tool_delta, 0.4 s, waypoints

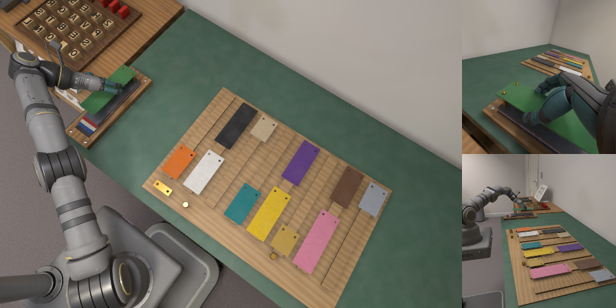R -334 768 504, 34 81 47, 88 -10 -46, 49, tips 13 8 105, 18 66 105, 3 74 106. Base. Camera 1702, 4 94 34, 100 -4 0

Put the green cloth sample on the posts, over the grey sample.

R483497523499501500486t499507500i500501500m500494499 B500500500
